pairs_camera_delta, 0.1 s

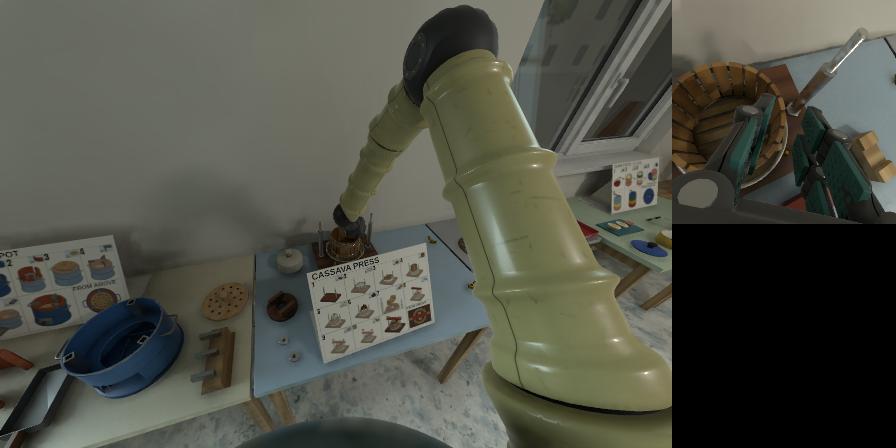R 93 31 948, 26 26 93, 93 18 -31, 30. Base. Camera 779, 0 -80 -60

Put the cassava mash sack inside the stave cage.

position x=-13 y=+9 z=-22 rotation rx=+0.2 ry=-1.8 rz=-1.3 grip=+26
